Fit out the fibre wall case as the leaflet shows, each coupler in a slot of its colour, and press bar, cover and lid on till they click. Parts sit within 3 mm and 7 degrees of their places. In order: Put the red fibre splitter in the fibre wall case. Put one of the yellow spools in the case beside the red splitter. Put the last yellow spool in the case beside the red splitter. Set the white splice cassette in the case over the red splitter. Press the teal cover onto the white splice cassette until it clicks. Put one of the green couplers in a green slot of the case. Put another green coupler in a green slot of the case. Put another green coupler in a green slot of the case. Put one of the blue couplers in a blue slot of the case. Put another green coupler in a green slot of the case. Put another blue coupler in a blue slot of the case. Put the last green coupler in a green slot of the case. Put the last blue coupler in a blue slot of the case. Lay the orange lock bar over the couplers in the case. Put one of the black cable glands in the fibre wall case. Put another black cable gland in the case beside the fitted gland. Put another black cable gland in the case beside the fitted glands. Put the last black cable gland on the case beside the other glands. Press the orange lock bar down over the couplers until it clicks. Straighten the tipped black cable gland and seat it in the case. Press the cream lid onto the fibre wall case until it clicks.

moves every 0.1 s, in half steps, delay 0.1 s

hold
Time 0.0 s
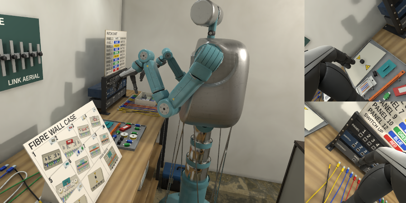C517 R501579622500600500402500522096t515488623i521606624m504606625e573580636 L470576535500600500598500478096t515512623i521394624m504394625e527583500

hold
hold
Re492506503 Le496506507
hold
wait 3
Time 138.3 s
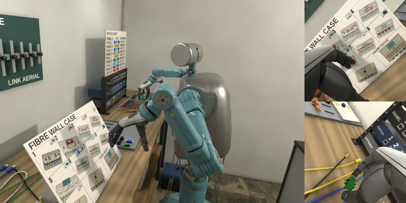C517 R493617643500600500406500467022t515522624i516571625m506545562e584570671 L488592415500600500598500478096t515512623i521394624m504394625e554599410

R528500610500530500500e545510492
R528500610501530498500e536510492
R528500607501532498500e528508494
R528500607502532501500e521504495
R527508600502530501500e516504495
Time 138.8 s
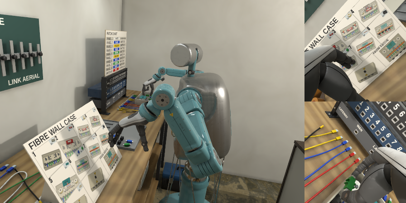C517 R500617671500600499400500495022t515522624i516571625m506545562e595572669 L488592415500600500598500478096t515512623i521394624m504394625e554600410

R521520585502526501500e509504500
R515532562501520498500
R509540534501514498500
R504536513502510501500
R501518503
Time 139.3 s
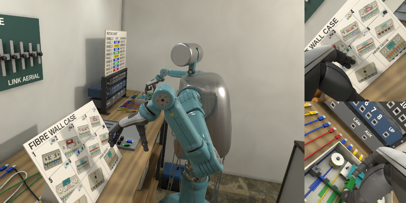C517 R505624691501600500401501517022t515522624i516571625m506545562e597573668 L488592415500600500598500478096t515512623i521394624m504394625e554599410

hold
hold
hold
R500512500
R501524498498500499500
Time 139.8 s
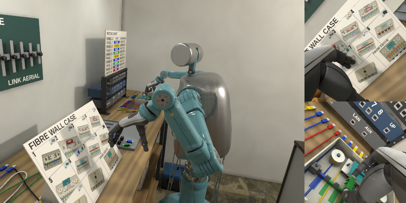C517 R505626691500600500402500518022t515522624i516571625m506545562e598573668 L488592415500600500598500478096t515512623i521394624m504394625e554599410

R501530498
R500530500
R500528500
R500522500
R500514500
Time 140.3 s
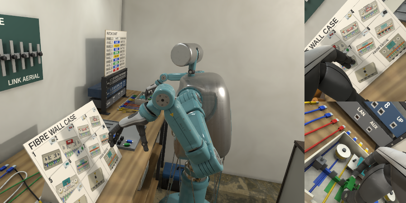C517 R505633691500600499402500518022t515522624i516571625m506545562e597572668 L488592415500600500598500478096t515512623i521394624m504394625e554599410

hold
R500500500
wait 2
Rt501507499i500494499
Rt499500500i500499500
Rt500499500i500501500
Rt500498500i500501500
Rt500498500i500502500
Rt500497500i500503500
hold
Rm500499505
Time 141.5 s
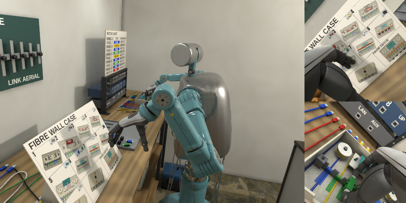C517 R505634691500600499402500518028t515517624i516576625m506545562e597572668 L488592415500600500598500478096t515512623i521394624m504394625e554599410

R500488500t500497500i500503500m500498507
R500464500m500498508
R497440492500496500500t500501500i499500500m500500506
R495426479500488500500t500501500m500501504
R487434455500480500500i500499500m500501503
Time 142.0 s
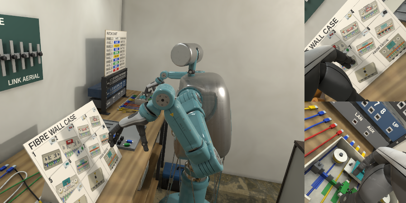C517 R505623689500600500401500515029t515516624i515577625m506543572e598572668 L488592415500600500598500478096t515512623i521394624m504394625e554599410

R479456424500476500500
R474480403499474497500e483500507
R473494396499474497500e477500509
R471498397500474500500e473498508
R471500395499474502500e469496508
